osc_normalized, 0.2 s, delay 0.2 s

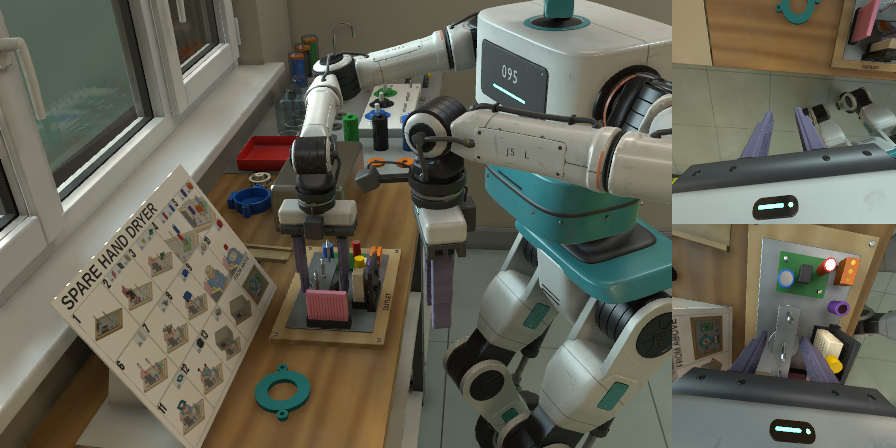R 474 -59 44, 0 1 -100, -89 46 0, 62. L 399 271 198, 0 0 -100, -26 -97 0, 40. Base. Camera 712 955 764, -22 -84 -50, -95 30 -8

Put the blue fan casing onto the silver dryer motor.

[0.000, 0.002, 0.145, 0.000, 0.000, 0.000, 0.03, 0.000, 0.000, 0.000, 0.000, 0.000, 0.000, 0.37, 0.000, 0.000, 0.000]
